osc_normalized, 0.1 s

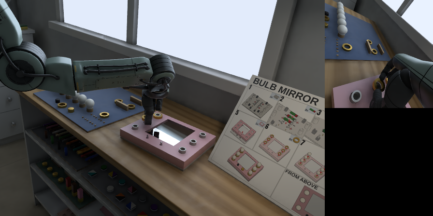R 595 -137 49, 1 2 -100, 70 71 2, 15, tips 22 32 129, 23 79 131, 8 54 76, -14 52 67. Base. Camera -21 -716 498, 69 58 -43, 67 -74 9

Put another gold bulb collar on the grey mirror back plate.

[0.004, 0.002, -0.006, 0.000, 0.000, 0.000, 0.99, 0.000, 0.000, 0.000, 0.000, 0.000, 0.000, 0.000, 0.000, 0.000, 0.000, 0.000, 0.000, 0.000, 0.000, 0.000]
